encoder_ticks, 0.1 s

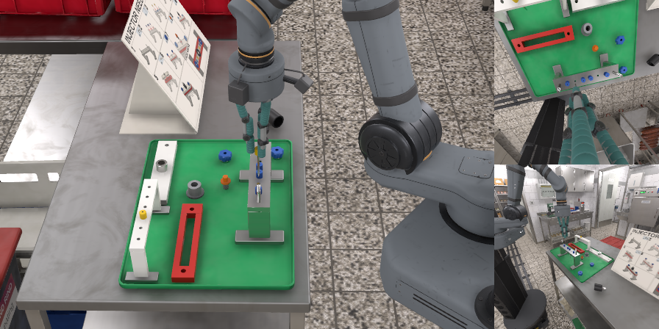R joints -16 13 13 121 -15 54 -80, 504 61 200, 1 0 -100, 94 -35 1, 13. Torso joints 861. Camera -259 906 1090, 53 -56 -63, -74 -67 -3
1865,2190,2194,3419,1883,2662,1135,13,861

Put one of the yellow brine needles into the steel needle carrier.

1864,2192,2200,3425,1887,2649,1138,9,861
